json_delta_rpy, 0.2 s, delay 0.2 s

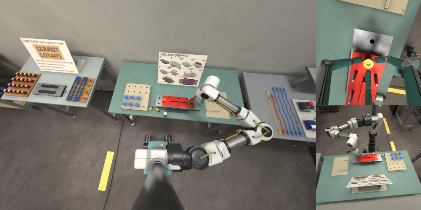R 457 -303 118, 1 7 -100, -92 40 2, 34, tips 0 -23 200, 20 12 199, -21 11 200. Base. Camera 100 -9 956, 36 1 -93, 1 -100 -1

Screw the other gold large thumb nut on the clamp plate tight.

{"arm": {"position": {"x": -0.1, "y": -0.3, "z": 0.1}, "rotation": {"roll": -0.8, "pitch": 0.3, "yaw": 0.0}}}
